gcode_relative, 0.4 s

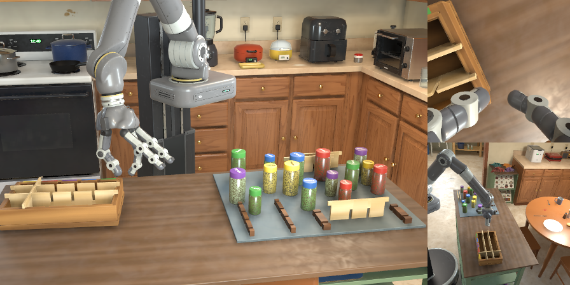R 365 -480 144, 19 0 -98, 85 51 16, 20, tips 0 -23 176, 30 125 157, 0 20 178, -30 125 157. Base. Camera 1414 -1100 660, -69 63 -35, 67 74 0

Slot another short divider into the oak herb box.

G91 G1 X83.7 Y80.2 Z2.2 A1.0 B1.4 C-15.1 S20.1
